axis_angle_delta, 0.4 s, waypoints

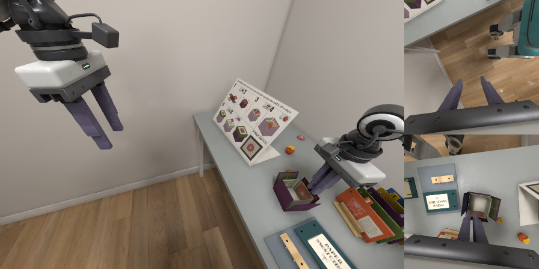R 414 -322 898, -2 -1 -100, 98 18 -2, 8. L 369 261 1101, 0 0 -100, -98 -18 0, 54. Base. Camera 154 11 1314, 75 10 -65, 13 -99 0

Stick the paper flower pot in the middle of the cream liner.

right position: 3.0 -0.4 1.6; rotation: 0.21 -0.98 0.01 1.3; gripper: 8.4
left position: 0.0 0.0 -0.1; rotation: -0.97 0.02 -0.23 0.9
base: 0.0 0.0 0.0
